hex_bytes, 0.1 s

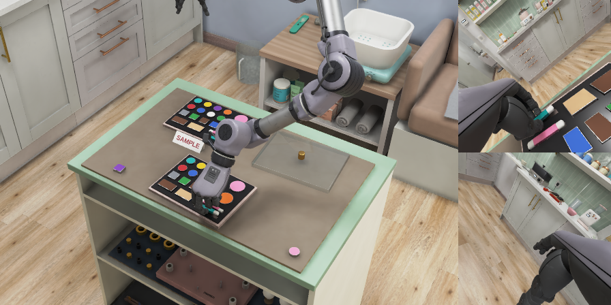R -140 1119 2164, 0 100 0, -97 0 23, 96, tips 15 -12 123, 26 105 124, 5 106 125, -16 106 122, -40 102 103. L -61 1177 1145, 0 100 0, 60 0 80, 6, tips 15 -35 124, 21 -57 125, 5 -55 125, -12 -42 57, -28 -39 51. Base. Camera 1222, 0 65 76, 100 0 0

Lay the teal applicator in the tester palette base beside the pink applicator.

8008008008008008000008008008008008008008008008008008008008008008008008008007FF800871FFF800800800800800800800800800800800800800800800800800800
